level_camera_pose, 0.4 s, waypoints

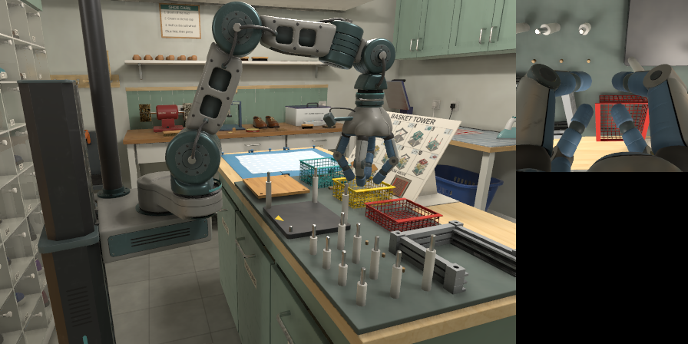R 244 216 755, 1 100 2, 46 -2 89, 41, tips 0 -30 157, 29 0 157, 0 30 158, -29 0 157. Base. Camera 391, 0 26 96, 100 1 0
R561554439501600502546498589041t500500500i500500500m500500500r500500500 B500500500

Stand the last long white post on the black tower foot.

R574557400500600500546500589041r499500500
